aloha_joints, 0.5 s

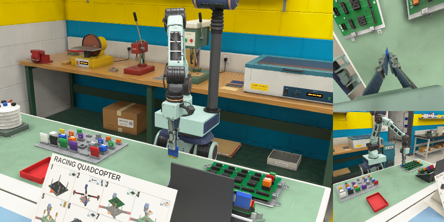R joints -14 19 14 108 -6 54 -60, 436 189 151, 0 -1 -100, 100 1 0, 6. Torso joints 371. Base. Camera 1628 828 744, -83 -47 -32, -50 87 2
[-0.243, 0.335, 0.236, 1.877, -0.105, 0.951, -1.055, 0.04, 0.371, 0.000, 0.000, 0.000]

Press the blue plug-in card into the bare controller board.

[-0.489, 0.492, 0.243, 1.668, -0.137, 1.004, -0.805, 0.00, 0.371, 0.000, 0.000, 0.000]
